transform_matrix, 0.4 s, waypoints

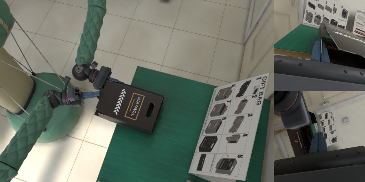R 605 -79 884, 93 36 3, 0 -9 100, 1. L 689 7 853, 100 -8 0, -8 -100 0, 1. Base. Camera 946 -470 1969, -14 38 -91, 96 27 -4
right matrix: -0.359 0.005 0.933 0.605 0.929 -0.091 0.358 -0.079 0.087 0.996 0.028 0.884; gripper: 0.001
left matrix: 0.000 -0.079 0.997 0.689 0.003 -0.997 -0.079 0.007 1.000 0.003 0.000 0.853; gripper: 0.001
base: 0.000 0.000 0.000

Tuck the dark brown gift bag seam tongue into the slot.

right matrix: -0.359 0.014 0.933 0.606 0.934 -0.001 0.359 -0.078 0.006 1.000 -0.012 0.876; gripper: 0.000
left matrix: -0.001 -0.079 0.997 0.689 0.002 -0.997 -0.079 0.007 1.000 0.001 0.001 0.853; gripper: 0.000
